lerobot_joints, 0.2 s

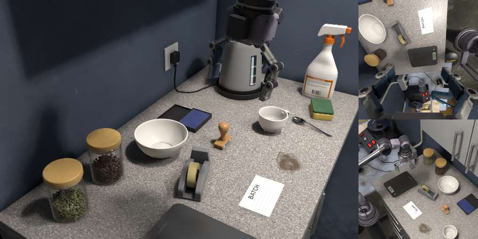R joints 16 -8 65 7 88 85, 323 -62 325, 6 12 -99, -98 19 -4, 106. Camera 89 509 636, 45 -72 -53, -84 -54 0
{"j1.pos": 16.2, "j2.pos": -7.6, "j3.pos": 65.2, "j4.pos": 7.4, "j5.pos": 88.4, "j6.pos": 84.6, "grip.pos": 100}

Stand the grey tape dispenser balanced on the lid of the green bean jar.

{"j1.pos": 11.7, "j2.pos": -4.7, "j3.pos": 72.9, "j4.pos": 1.8, "j5.pos": 88.3, "j6.pos": 84.1, "grip.pos": 100}
